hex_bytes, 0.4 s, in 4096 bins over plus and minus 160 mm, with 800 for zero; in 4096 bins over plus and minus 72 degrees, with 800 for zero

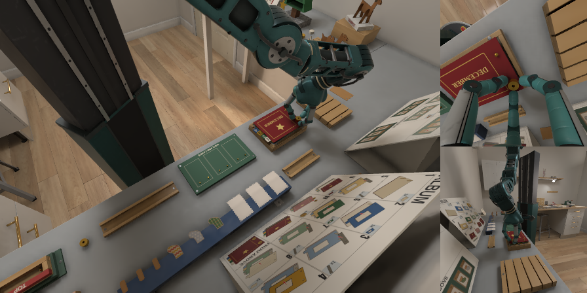R 268 551 503, 0 100 0, 93 0 -38, 24, tips 0 -20 152, 17 10 153, -18 10 153. Base. Camera 607, -1 82 57, 100 1 0

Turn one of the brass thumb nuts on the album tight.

800800800800800800FDC8008347ED7B37D47E184E7D37E0800800800
